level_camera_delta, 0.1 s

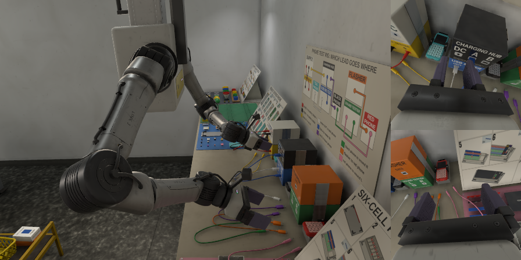R 152 503 626, 90 44 -5, -6 0 -100, 94. L 282 525 1096, 89 44 9, 10 0 -100, 34. Base. Camera 681, -2 37 93, 100 6 0

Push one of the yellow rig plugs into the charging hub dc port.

R500500500 L478516536500481499515 B500500500
